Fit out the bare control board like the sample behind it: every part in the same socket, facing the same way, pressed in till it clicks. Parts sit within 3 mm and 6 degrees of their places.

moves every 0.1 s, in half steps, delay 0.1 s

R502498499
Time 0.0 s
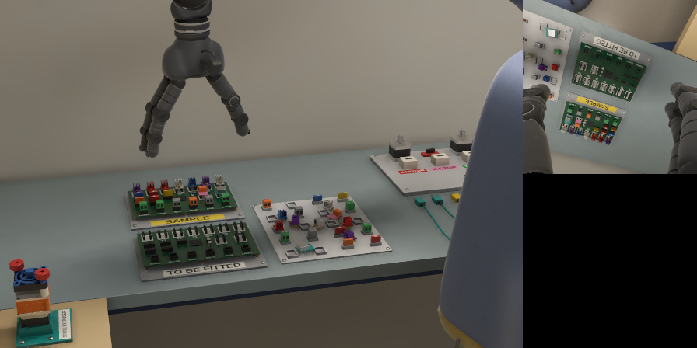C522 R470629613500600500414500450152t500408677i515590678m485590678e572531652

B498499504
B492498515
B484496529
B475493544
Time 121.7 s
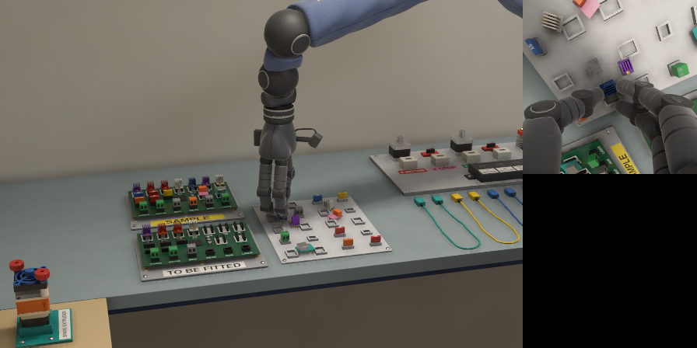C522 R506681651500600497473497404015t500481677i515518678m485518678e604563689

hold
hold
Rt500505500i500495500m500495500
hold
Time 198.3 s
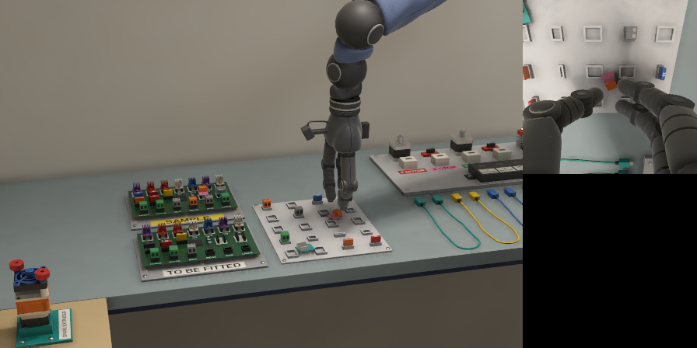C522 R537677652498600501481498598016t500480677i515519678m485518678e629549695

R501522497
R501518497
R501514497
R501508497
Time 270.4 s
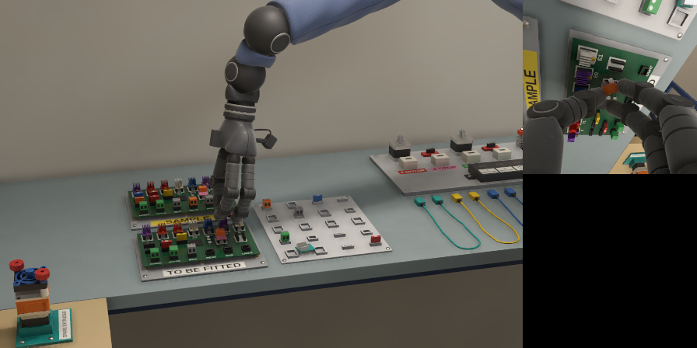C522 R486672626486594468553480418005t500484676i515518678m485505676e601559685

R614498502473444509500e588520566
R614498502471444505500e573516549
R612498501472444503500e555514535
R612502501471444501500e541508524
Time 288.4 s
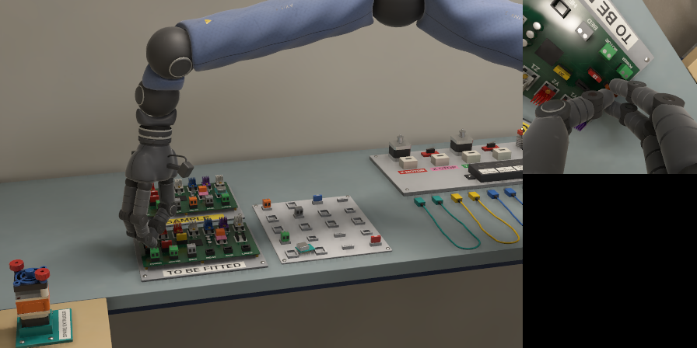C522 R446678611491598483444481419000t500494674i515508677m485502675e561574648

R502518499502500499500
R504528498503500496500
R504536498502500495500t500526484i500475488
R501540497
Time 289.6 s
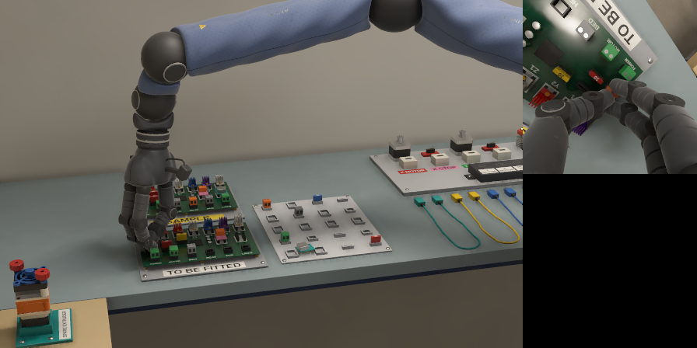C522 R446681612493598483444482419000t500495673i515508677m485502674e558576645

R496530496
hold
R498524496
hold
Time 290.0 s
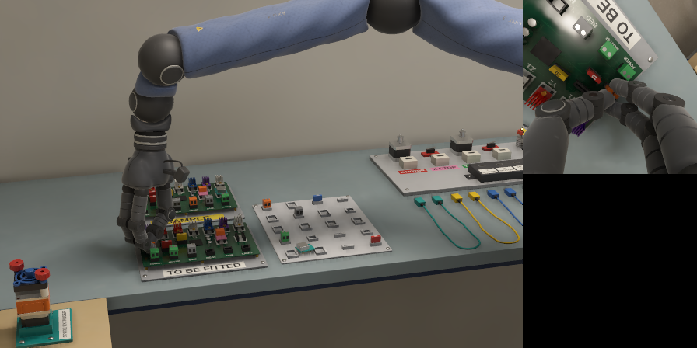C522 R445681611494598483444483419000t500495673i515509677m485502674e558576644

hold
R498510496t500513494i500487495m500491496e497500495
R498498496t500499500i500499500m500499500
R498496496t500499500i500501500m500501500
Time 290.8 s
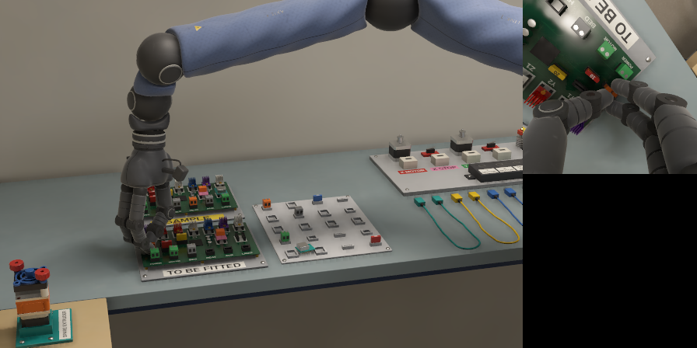C522 R444679611494598483444483419000t500492674i515512678m485505675e558573643

R527448500503480501500t500501499i500499499
R548458503502458499500t500497501i500501500m500504501
R571470503502438499500t500495502m500506502
R589482508504420498500t500494503i500502501m500507503e532442515
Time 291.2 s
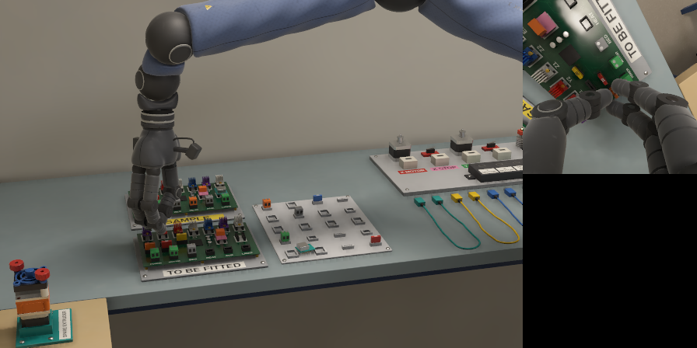C522 R454670612498599484469484406000t500490674i515512677m485508676e564563647

R600492509504412498500m500505502e534436510
R601496506504410498500m500503501e534438506
R604498507504410498500t500498501m500502501e536440505
R604498507502408499500e538438504
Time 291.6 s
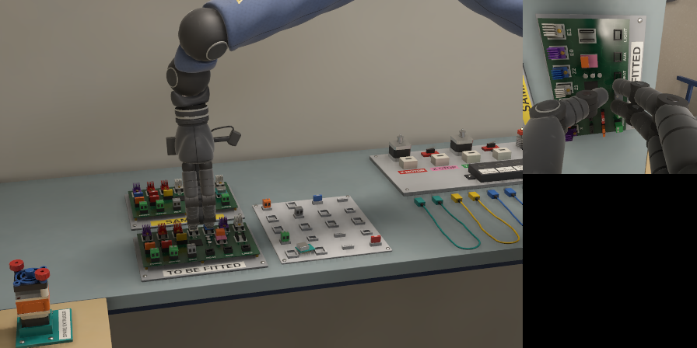C522 R475669614507599489532487406004t500486676i515513678m485512678e573549650

R604498507502408499500e538442506
R604498507502408499500e541460520
R604498507503410501500e542470526
R604500507503410501500e547480537
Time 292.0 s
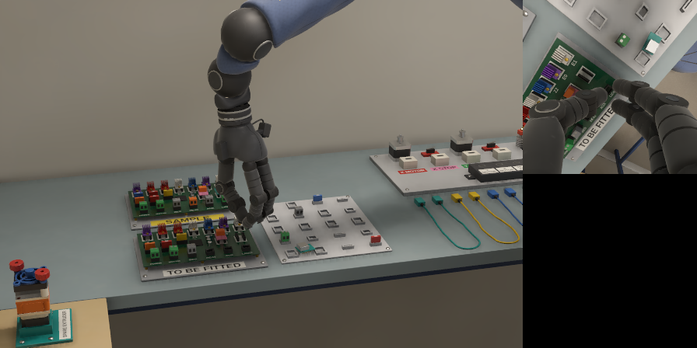C522 R497669616511599497583489446006t500485677i515513678m485513678e584538655

R606498506503410501500e550472533
R603498505500410500500e555472535
R603496505500410500500e558484545
R606498506500408500500
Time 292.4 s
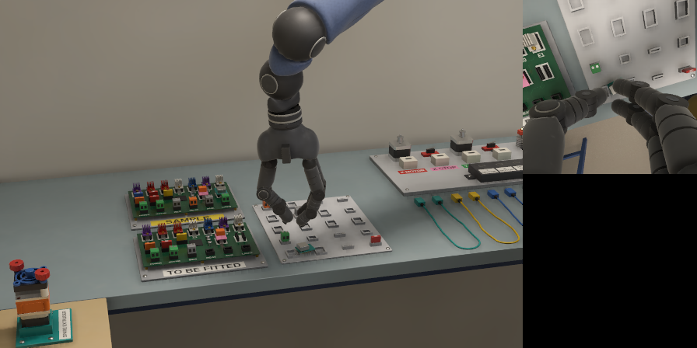C522 R519669618508600505599491509006t500485677i515513678m485513678e596532664

R604498507498410501500
R601498506498410501500e574496555
R601498506498412501500e577510567
R591502509498420501500e571508554
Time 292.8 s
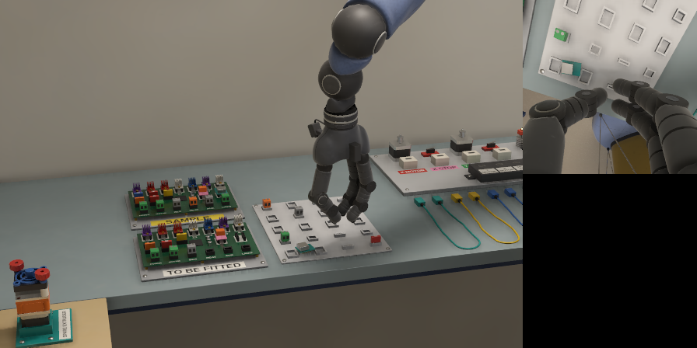C522 R540669621502600508573494568006t500485677i515513678m485513678e612530674

R577508507498432501500e559502538
R558518500497450499500e537512531
R536520500499470498500e517532534
R517518498499484498500e505542533
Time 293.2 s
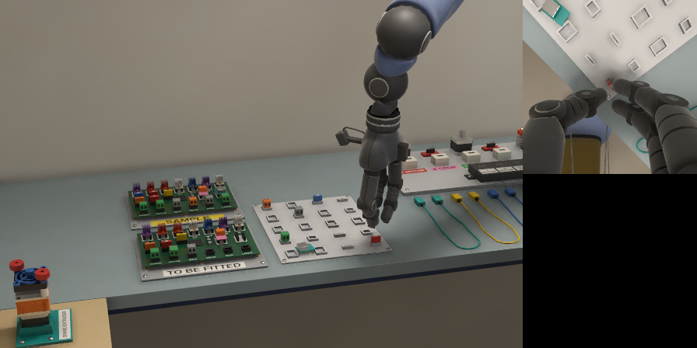C522 R553673622498600507543495590006t500485677i515513678m485513678e621532681

R506512499e499538525
R501504497e498522514
Re499512507
hold
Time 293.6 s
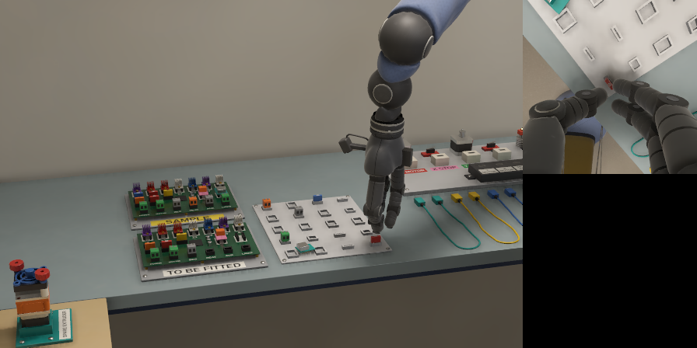C522 R553675622498600506540495591006t500485677i515513678m485513678e621536684

hold
R499506498502504490500
R498516496503508483500
R496520496504506485500
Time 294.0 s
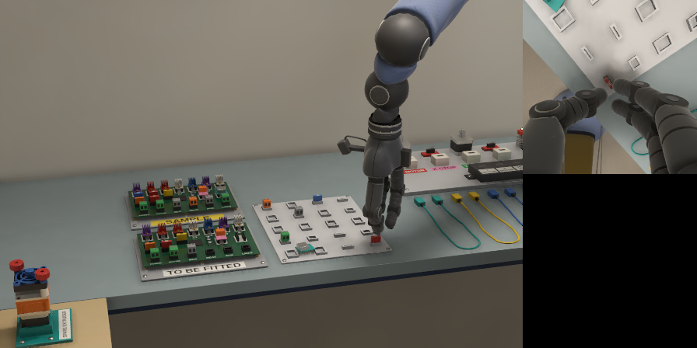C522 R553676622505600507542492590006t500485677i515513678m485513678e616537682

R498520496502502490500
R502518499
R502514499
R501508497
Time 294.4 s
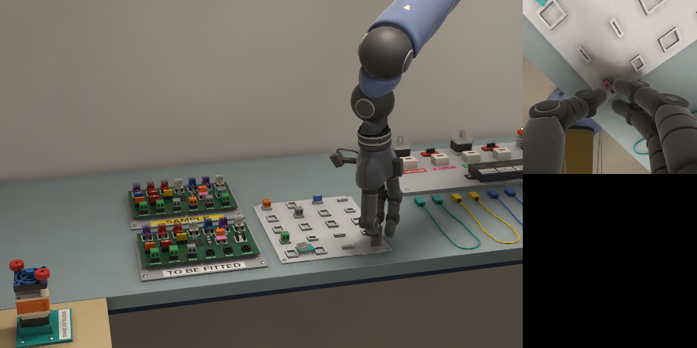C522 R553681622509599508543489590006t500485677i515513678m485513678e612539681

R500504496
R501502497
hold
R501498497
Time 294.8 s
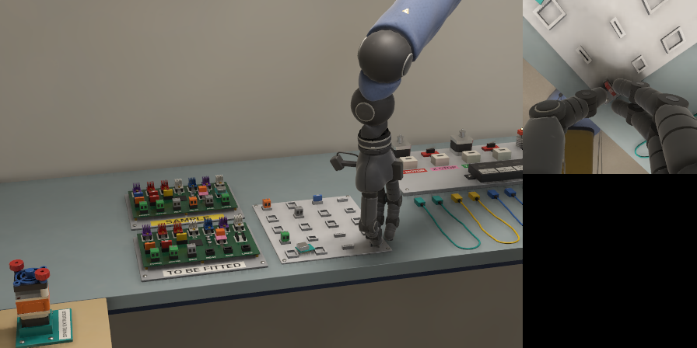C522 R553682622509599508543489590006t500485677i515513678m485513678e611540681

Rt500505500i500496500m500495500
Ri500495500
Rt500505500i500495500m500494500
Rt500502499i500499499m500498499
Rt500504498i500497498m500498498
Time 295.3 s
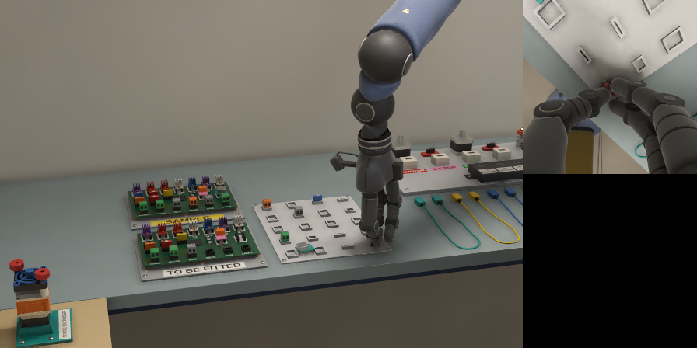C522 R553682622509599508543489590000t500489677i515510679m485508678e611540681

Rt500506497i500495498m500496498
Rt500507497i500494498m500496498
hold
Ri500493497
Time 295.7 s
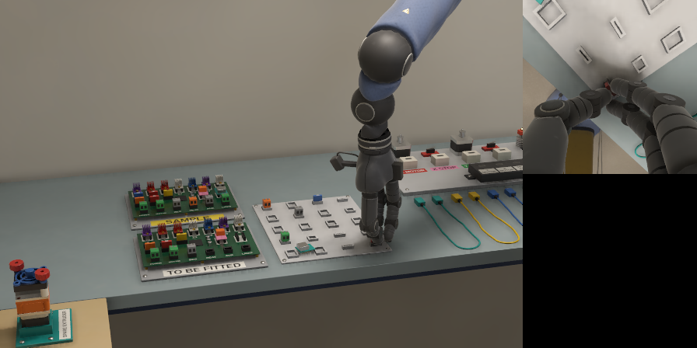C522 R553682622509599508543489590000t500491676i515510678m485505676e611540681

hold
hold
R501486497t500513494i500487495m500492497
R501472497t500523487i500479490m500484492
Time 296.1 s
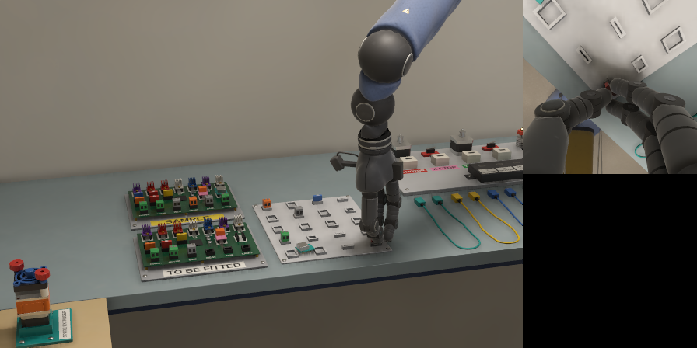C522 R553681622509599508543489590000t500491676i515509678m485505676e612540681

R499464498500502500500t500529482i500474486m500479488e516480497
R494460496500508500500m500480489
R476458496502522499500i500474486
R456458497503540501500t500526484i500473486
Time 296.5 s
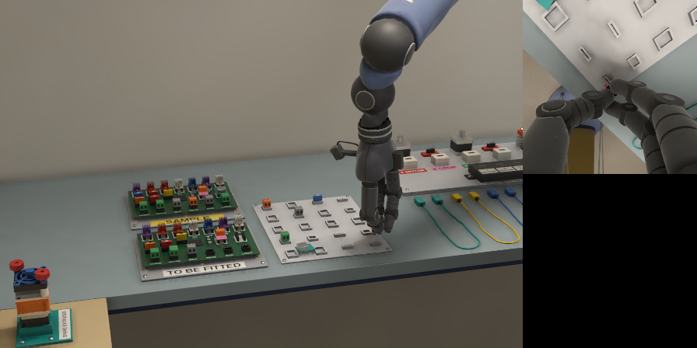C522 R552674622509599507547489588000t500494674i515509678m485502675e614535679

R435470499503558501500
R421482499504574498500e455516482
R413492496504582498500e446524480
R409496496504584500500e445532483
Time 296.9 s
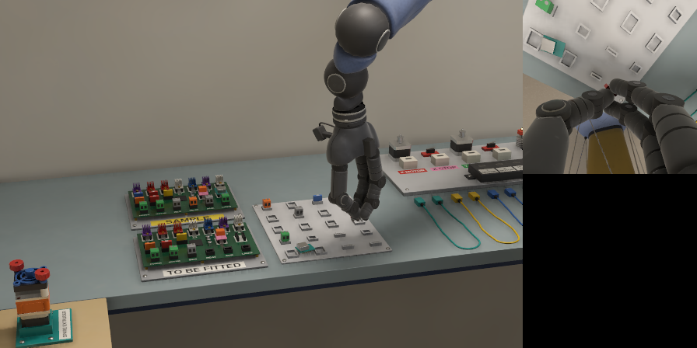C522 R538669621513599504580487558000t500494675i515509678m485502675e606537675

R409498496504586500500e446540486
R409498496504586498500e446544486
R409500496504586498500e448544485
R410500498504586498500
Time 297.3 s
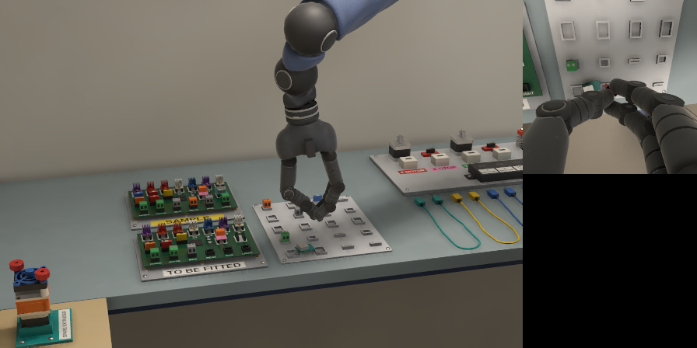C522 R518669621515599498599485500000t500494675i515509678m485502675e594545672

R409498496504586498500
R411498497504586498500e456526475
R409498496502586499500e460522473
R409496496502584499500e462536481
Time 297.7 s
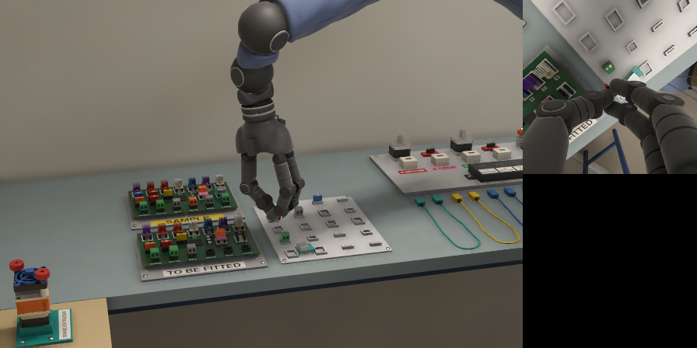C522 R499669621514599490579483441000t500494675i515509678m485502675e585552667

R410498498499584498500e462552490
R410498498499586498500
R411498497500588500500e464538482
R411498495500588500500e466530477
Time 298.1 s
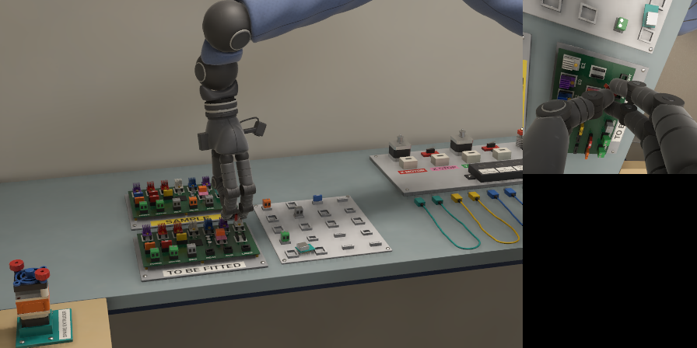C522 R482669620509598483537481409000t500494675i515509678m485502675e579559665

R413498496500584500500i500473485e464538477
R413502496498582501500e464550482
R422508496498574501500
R436516496498562501500
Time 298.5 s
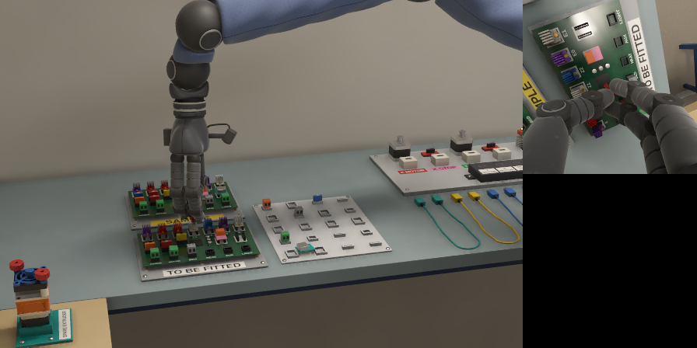C522 R461669620497598480470480407000t500494675i515509677m485502675e570569659

R458524496501542502500
R476528496502526504500
R491522495
R498510496
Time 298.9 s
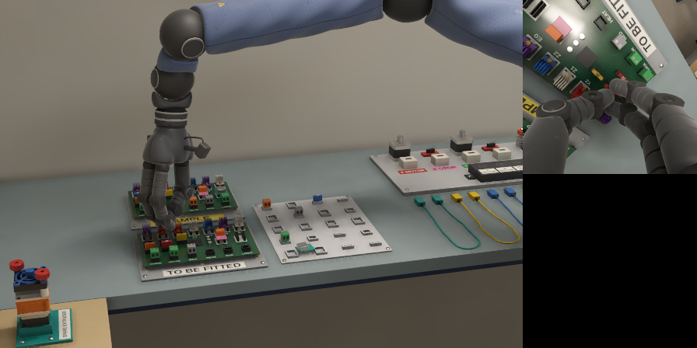C522 R452675620492598481445479419000t500494675i515509677m485502675e567575658

R501502497
hold
hold
Rt500525485i500472484
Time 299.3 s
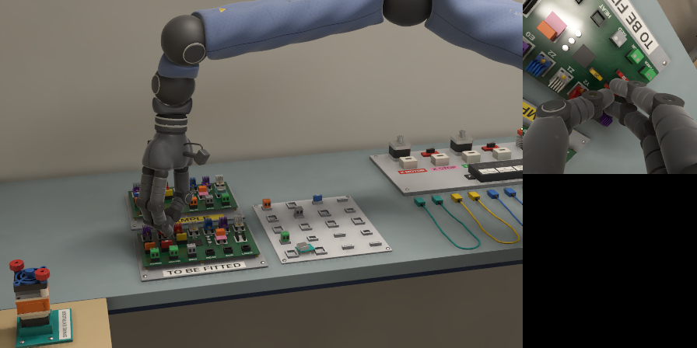C522 R452676619491598481446479419000t500494675i515509677m485502675e567576658

R501498497498502501500
R499500498493504499500
R497502499487506497500
R497502499489504496500
R499502498
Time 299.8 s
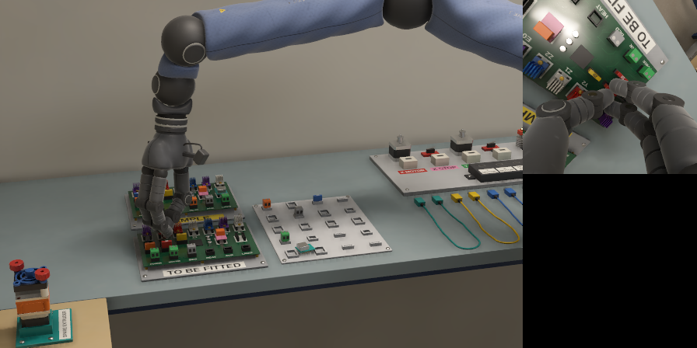C522 R452677620491597475443475422000t500494675i515508677m485502675e567579659

R498504496
R498506496
R499510498501500497500
R501514497
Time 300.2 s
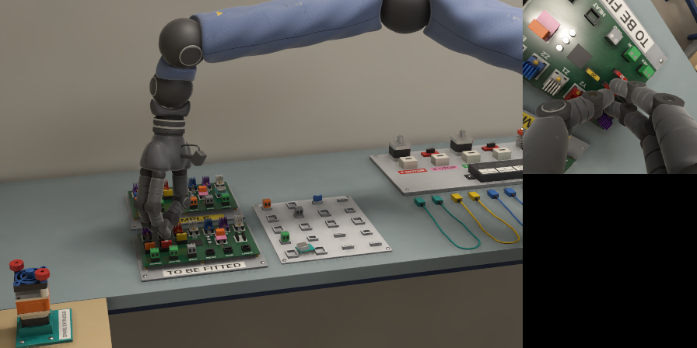C522 R451678619492596474443475422000t500494675i515508677m485502675e566580658

R503512496501500497500
hold
R501508497502500499500
hold
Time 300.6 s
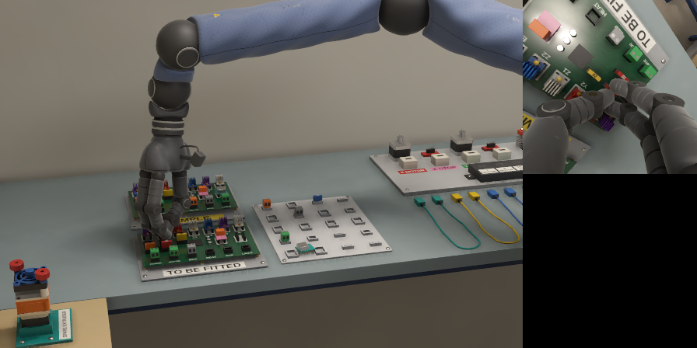C522 R451678620494596474442475422000t500494674i515508677m485502675e565580657

R502510495
R502518495501500497500
R500526496502500495500
R500532496
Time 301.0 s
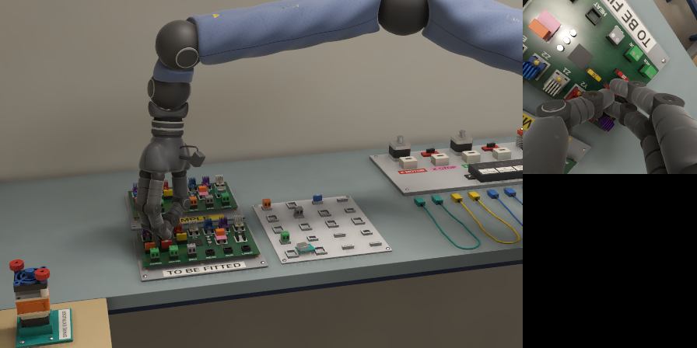C522 R451679620495597474442476422000t500494674i515509677m485502675e564580656

R502534495503500496500t500527483i500475488
R503528496
hold
hold
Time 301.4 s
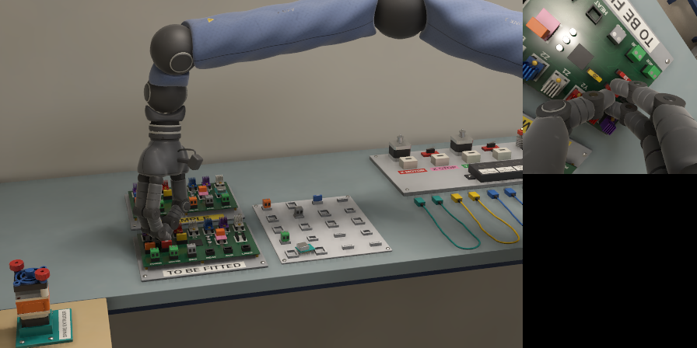C522 R451681620496597475441478422000t500496673i515509677m485502675e563581654

hold
R500512496t500513493i500486494m500490495
R501498497t500499500i500499500m500499500
R501496497t500499500i500501500m500501500
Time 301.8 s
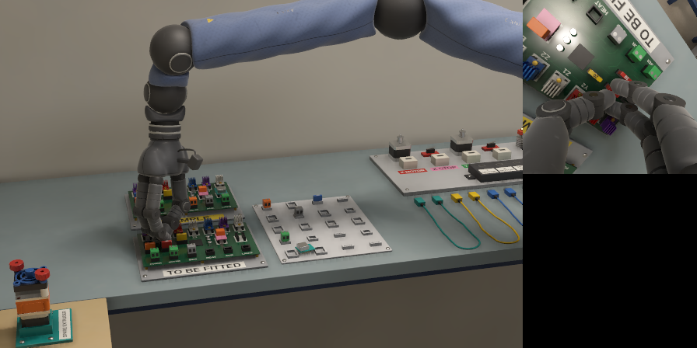C522 R451680620497597475441478422000t500495673i515510677m485503675e563581654

R502494499t500498500i500502500m500502500
R502484499m500502500e496488491
R504470498e498470487
R513456503503498501500e505456491
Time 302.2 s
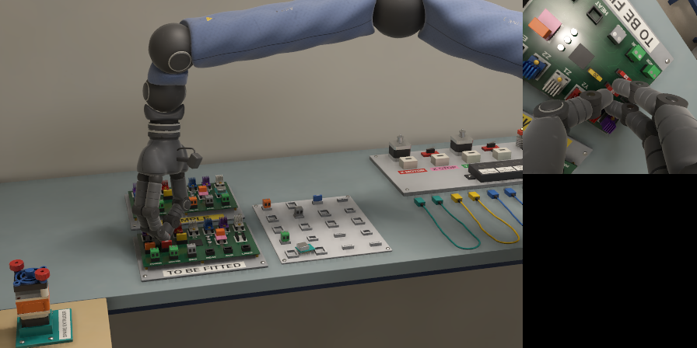C522 R451679620497597475441478422000t500492674i515513678m485504675e563577654

R527452514t500499500m500504501e518458509
R548460530504496500500t500496502m500506502e534466532
R570474548504494498500t500495502i500501500m500507502e548472552
R587484560505494497500t500495502m500506502
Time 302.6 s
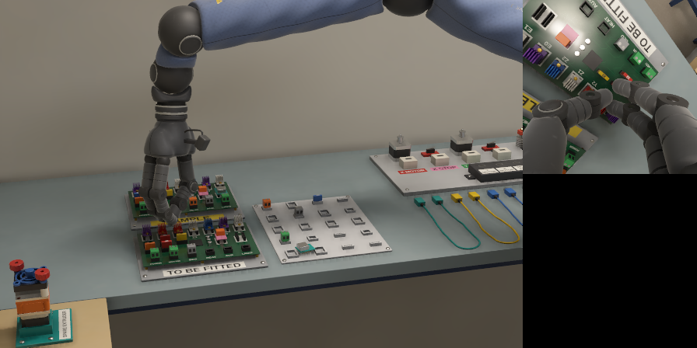C522 R458671625497597478443480420000t500490674i515512678m485508676e572568661

R596492564506492499500t500496501
R599496565508492498500t500497501
R600498567508492498500e574484564
R599498565507492496500e572484556
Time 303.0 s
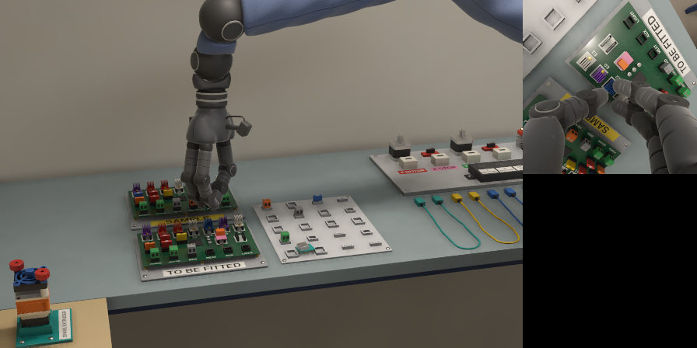C522 R478669639498598483447484417005t500486676i515513678m485512678e589563677

R600498567507492496500e576484554
R600498567508492498500e578488553
R600498567508490498500e581488551
R599496565506490499500e581490547
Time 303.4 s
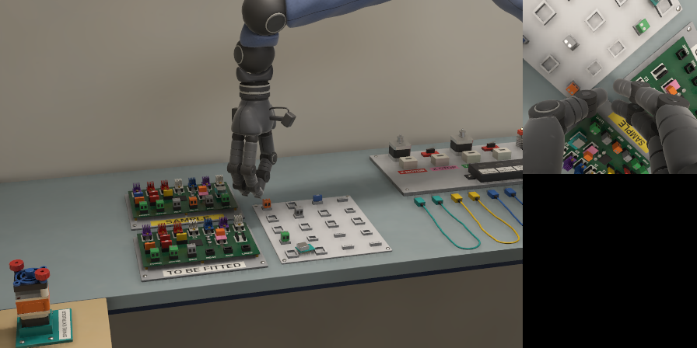C522 R499670654499599488452489413005t500485676i515513678m485513678e607560689

R595498562506492499500e579494543
R586502558506494499500e572500538
R572506547505494497500e556502528
R553516534505496497500
